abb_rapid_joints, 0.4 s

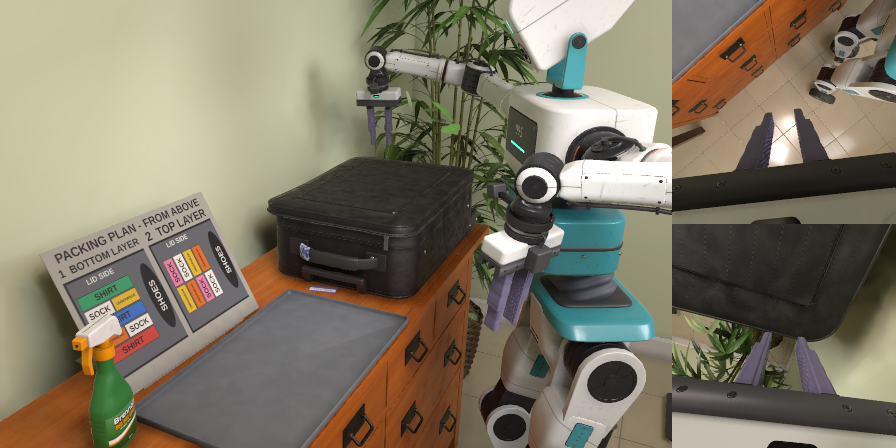R joints 133 76 -126 67 86 -102 95, 385 -662 256, -9 -16 -98, 94 -33 -3, 38. L joints 64 113 -62 141 -72 76 -29, 247 350 189, 7 -20 -98, -85 -53 5, 32. Torso joints 386. Base. Camera 513 1252 687, 1 -94 -35, -100 -1 0
T_ROB_R: MoveAbsJ [132.5,76.5,-125.7,66.7,85.9,-102.1,94.8], vmax, fine, tool0;
T_ROB_R: g_MoveTo 37.8;
T_ROB_L: MoveAbsJ [64.1,113.1,-61.8,140.8,-72.4,75.7,-29.4], vmax, fine, tool0;
T_ROB_L: g_MoveTo 31.9;
Set_torso [385.8];
Set_base [0.0,0.0,0.0];

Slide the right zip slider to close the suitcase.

T_ROB_R: MoveAbsJ [123.1,75.3,-124.1,50.4,90.7,-93.8,89.2], vmax, fine, tool0;
T_ROB_R: g_MoveTo 38.0;
